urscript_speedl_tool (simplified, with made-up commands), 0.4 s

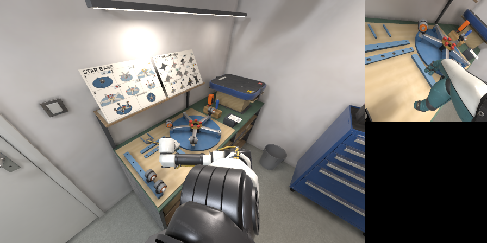R -81 652 517, -9 100 2, 25 0 97, 78, tips 15 0 124, 24 93 125, 6 93 125, -10 40 66, -21 39 59. Base. Head -65 38. Camera 813, 0 61 79, 100 0 0

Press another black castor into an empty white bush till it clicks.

speedl(in_tool([0.058, -0.083, 0.028, 0.05, -0.08, -0.71]), a=5)
rq_move(47)
set_thumb([0.000, 0.000, 0.000])
set_index([0.000, 0.000, 0.000])
set_middle([0.000, 0.000, 0.000])
set_ring([0.000, 0.000, 0.000])
set_little([0.000, 0.000, 0.000])
set_base([0.000, 0.000, 0.000])
set_head([0.00, 0.00])
